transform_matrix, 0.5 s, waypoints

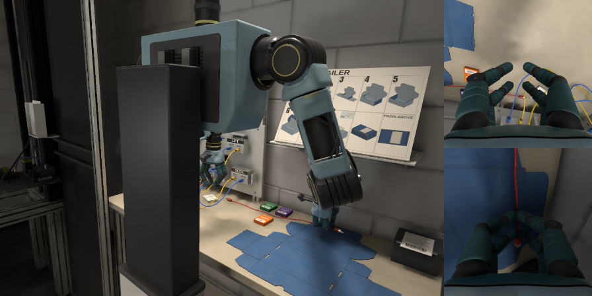R 481 -202 45, 48 -1 -88, 88 -3 48, 0, tips 19 -7 129, 19 5 129, -19 8 130, -19 -9 131. L 288 184 164, -1 0 -100, -24 97 0, 15, tips 19 16 131, 19 -16 131, -19 -15 131, -19 16 131. Base. Camera -480 -499 520, 75 63 -21, 64 -76 2
right matrix: 0.032 0.877 0.479 0.481 0.999 -0.029 -0.014 -0.202 0.001 0.479 -0.878 0.045; gripper: 0.000; thumb: 0.019 -0.007 0.129; index: 0.019 0.005 0.129; middle: -0.019 0.008 0.130; ring: -0.019 -0.009 0.131
left matrix: -0.971 -0.241 -0.007 0.288 -0.241 0.971 0.003 0.184 0.006 0.005 -1.000 0.164; gripper: 0.015; thumb: 0.019 0.016 0.131; index: 0.019 -0.016 0.131; middle: -0.019 -0.015 0.131; ring: -0.019 0.016 0.131
base: 0.000 0.000 0.000

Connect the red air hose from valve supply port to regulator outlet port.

right matrix: 0.049 0.881 0.470 0.473 0.999 -0.044 -0.022 -0.205 0.002 0.471 -0.882 0.044; thumb: 0.019 -0.004 0.128; index: 0.019 0.000 0.127; middle: -0.019 -0.001 0.126; ring: -0.019 0.000 0.126
left matrix: -0.900 -0.437 0.001 0.317 -0.437 0.900 0.003 0.168 -0.002 0.003 -1.000 0.155; thumb: 0.019 0.015 0.131
